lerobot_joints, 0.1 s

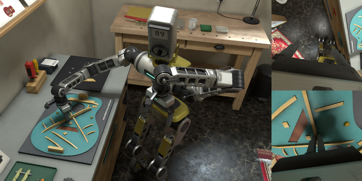R joints 47 45 -43 79 -116 98 24, 485 -327 47, -6 7 -100, -7 -100 -7, 7. L joints -11 135 39 103 138 -97 37, 341 265 425, 0 0 -100, 0 -100 0, 110. Torso joints 437. Base. Camera 930 755 1181, -53 -56 -64, -75 67 3
{"right_j1.pos": 47.4, "right_j2.pos": 44.9, "right_j3.pos": -43.1, "right_j4.pos": 78.7, "right_j5.pos": -115.8, "right_j6.pos": 98.4, "right_j7.pos": 24.3, "right_grip.pos": 6, "left_j1.pos": -10.6, "left_j2.pos": 134.9, "left_j3.pos": 38.7, "left_j4.pos": 103.3, "left_j5.pos": 138.4, "left_j6.pos": -97.1, "left_j7.pos": 36.7, "left_grip.pos": 100, "t1.pos": 436.6, "forward.pos": 0.0, "left.pos": 0.0, "turn_left.pos": 0.0}

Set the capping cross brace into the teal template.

{"right_j1.pos": 46.4, "right_j2.pos": 45.5, "right_j3.pos": -42.8, "right_j4.pos": 79.8, "right_j5.pos": -116.3, "right_j6.pos": 96.9, "right_j7.pos": 24.8, "right_grip.pos": 0, "left_j1.pos": -10.7, "left_j2.pos": 135.0, "left_j3.pos": 38.7, "left_j4.pos": 103.2, "left_j5.pos": 138.4, "left_j6.pos": -97.1, "left_j7.pos": 36.7, "left_grip.pos": 100, "t1.pos": 436.6, "forward.pos": 0.1, "left.pos": 0.0, "turn_left.pos": 0.0}
